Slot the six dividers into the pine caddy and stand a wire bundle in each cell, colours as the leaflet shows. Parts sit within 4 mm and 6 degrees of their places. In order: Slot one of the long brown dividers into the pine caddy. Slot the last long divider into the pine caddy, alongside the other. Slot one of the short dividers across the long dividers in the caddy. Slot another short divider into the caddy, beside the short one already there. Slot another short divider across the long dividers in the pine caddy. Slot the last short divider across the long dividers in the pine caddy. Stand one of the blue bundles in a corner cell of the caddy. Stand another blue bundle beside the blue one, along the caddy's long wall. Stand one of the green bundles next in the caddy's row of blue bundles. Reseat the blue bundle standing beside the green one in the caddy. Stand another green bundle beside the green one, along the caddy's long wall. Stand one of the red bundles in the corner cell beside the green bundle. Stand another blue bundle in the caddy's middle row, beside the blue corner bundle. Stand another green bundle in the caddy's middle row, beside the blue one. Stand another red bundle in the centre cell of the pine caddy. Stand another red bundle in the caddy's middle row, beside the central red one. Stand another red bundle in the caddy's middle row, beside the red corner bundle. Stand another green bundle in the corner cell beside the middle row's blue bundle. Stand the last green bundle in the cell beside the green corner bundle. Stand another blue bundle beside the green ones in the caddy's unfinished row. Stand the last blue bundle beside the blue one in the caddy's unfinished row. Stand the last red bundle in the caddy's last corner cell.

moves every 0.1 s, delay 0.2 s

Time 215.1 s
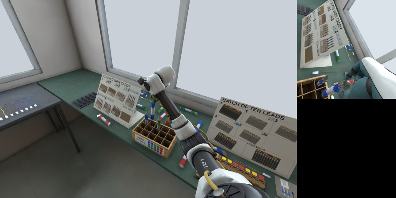C534 R509605401500600500478500597009t515530624i516564625m506544564r490541557l479540552e546606324 E460532

hold
hold
Rr500501499l501499502
hold
hold
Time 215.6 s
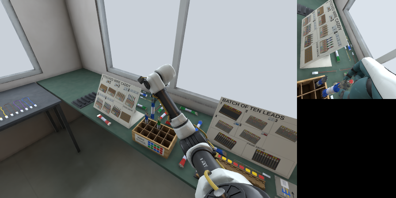C534 R509604401500600500478500597010t515530624i516564625m506545563r490543556l479539553e546606324 E460532

Rl501499501
hold
Rl501499501
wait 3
R501506500
R503516501
R502529500
R501536499
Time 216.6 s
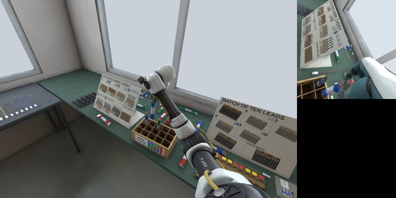C534 R510608402500600500477500597010t515530624i516564625m506545563r490543556l479539554e548608323 E460532

R500541499
R500541499
R499537498
R499530498
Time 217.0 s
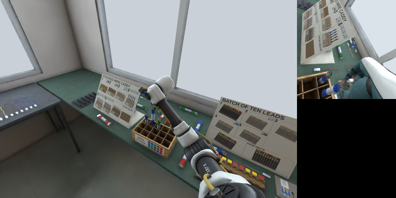C534 R510622402501600500478500597010t515530624i516564625m506545563r490543556l479539554e551614317 E460532

R500521499
R500515499
R500507498
hold
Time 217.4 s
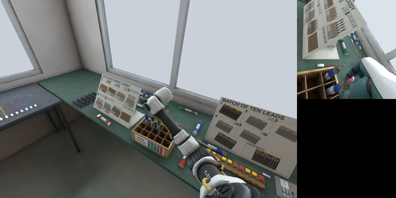C534 R510635402500600500478500597010t515530624i516564625m506545563r490543556l479539554e552617313 E460532

hold
hold
Rt501512497i501488497l500499501
Rt500504499i500496499
Rt500499500i500501500l500501500
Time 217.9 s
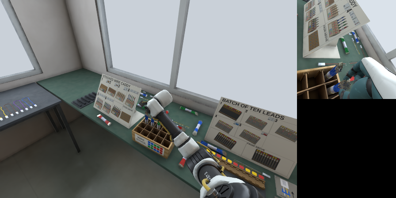C534 R510636402500600500478500597010t515530624i516564625m506545563r490543556l479539554e552618313 E460532

Rt500497500i500503500l500501500
Rt500496500i500504500
Rl501500500
Rm500499502r500499502l501500501
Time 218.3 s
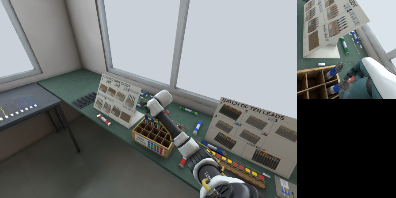C534 R510636402500600500478500597015t515527624i515568626m506545563r490543556l478539554e552618313 E460532

Rt500499500m500499506r500498504l500500503
Rt500499500m500498507r500497505l500500503
Rm500499507r500499506l501500503
Rm500500505l501500502
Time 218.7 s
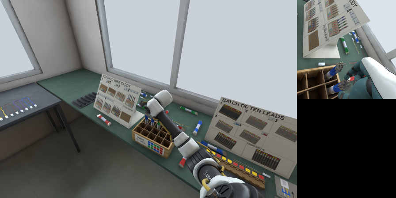C534 R510636402500600500478500597017t515525624i515570626m506543568r490541560l478539556e552618313 E460532

Rm500500502r500501503
Rm500501502r500500502l500500502
Rr500500502
R500492499t500498501i499501500
R500483499m500500501r500499501
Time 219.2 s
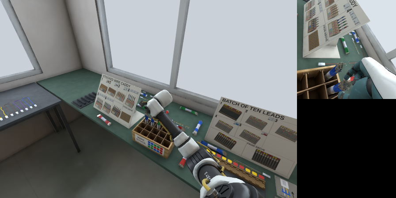C534 R510636402500600500478500597017t515524624i515570626m506544573r490541565l478539560e552618313 E460532

R501475501501501500500t501499500
R504473503501503501500
R511477508503506501500
R522485515504511500500
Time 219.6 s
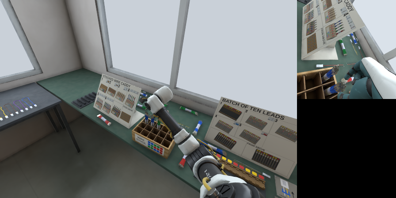C534 R511628403500600501479499598019t515523624i515571626m506543574r490540566l478539560e552615316 E460532

R532499520504515500500
R538512520502518500500
R540525515500519500500
R539533510498519500500
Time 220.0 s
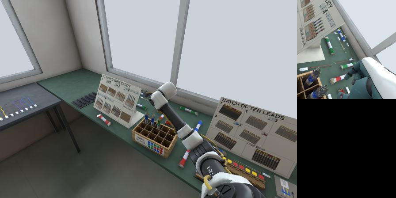C534 R522628411500600505498495600019t515523624i515571626m506543574r490540566l478539560e556612317 E460532

R536538504497517500500
R534541499497516501500
R532539497497515501500
R528534496498513501500
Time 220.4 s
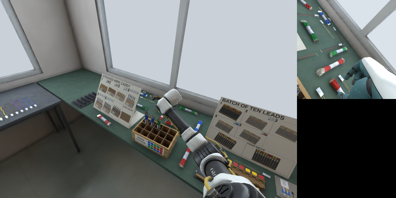C534 R538643413500600501523499597019t515523624i515571626m506543574r490540566l478539560e560613314 E460532

R523528495499511501500
R518522495499508501500
R512513496499505500500
R505505497
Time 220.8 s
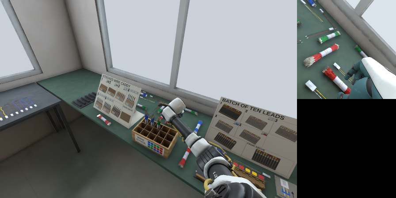C534 R548656412498600498539503592019t515523624i515571626m506543574r490540566l478539560e562614312 E460532

hold
hold
hold
B500498500
B500492500
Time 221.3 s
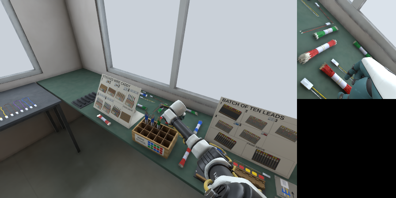C534 R549658412498600497540503591019t515523624i515571626m506543574r490540566l478539560e562615311 E460532

B500484500
B501475500
R502500501 B501468499
B501462499
